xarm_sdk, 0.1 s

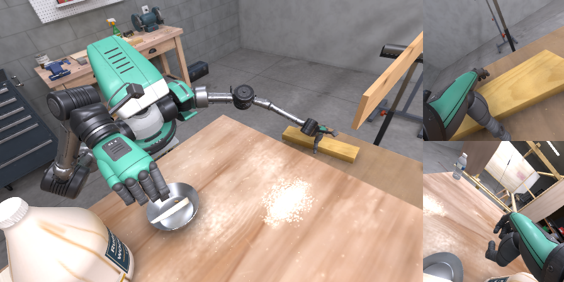R 660 -184 535, 21 1 -98, 97 8 21, 10, tips 18 29 107, 17 65 108, 6 44 74, -10 40 66, -21 39 59. L 607 664 21, 10 11 -99, 19 -98 -9, 96, tips 16 30 113, 21 -123 113, 4 -124 114, -13 -125 110, -30 -117 92. Camera 943 -227 872, -62 42 -66, 65 74 -15
right.set_servo_cartesian([660.5, -184.1, 534.8, 167.9, 0.3, 94.5])
right.set_gripper_position(90)
right.move_thumb(18.0, 29.1, 106.8)
right.move_index(17.4, 64.7, 108.2)
right.move_middle(6.2, 43.8, 73.7)
right.move_ring(-10.1, 40.4, 65.8)
right.move_little(-21.3, 39.5, 59.1)
left.set_servo_cartesian([606.6, 663.8, 21.3, -174.8, -7.0, 10.1])
left.set_gripper_position(850)
left.move_thumb(16.0, 30.2, 112.9)
left.move_index(21.2, -123.2, 113.0)
left.move_middle(4.1, -124.2, 114.1)
left.move_ring(-12.6, -124.8, 110.0)
left.move_little(-29.6, -117.5, 91.9)

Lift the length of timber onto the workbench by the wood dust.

right.set_servo_cartesian([660.4, -184.0, 534.9, 167.9, 0.3, 94.5])
right.set_gripper_position(94)
right.move_thumb(18.0, 29.2, 106.8)
right.move_index(17.4, 64.5, 108.1)
right.move_middle(6.1, 44.0, 74.2)
right.move_ring(-10.1, 40.5, 65.7)
right.move_little(-21.1, 39.4, 59.1)
left.set_servo_cartesian([606.6, 663.7, 21.2, -174.8, -7.0, 10.1])
left.move_thumb(21.1, 12.2, 122.9)
left.move_index(23.2, -111.2, 119.0)
left.move_middle(3.1, -113.2, 118.1)
left.move_ring(-15.6, -112.9, 116.0)
left.move_little(-33.6, -116.2, 93.2)
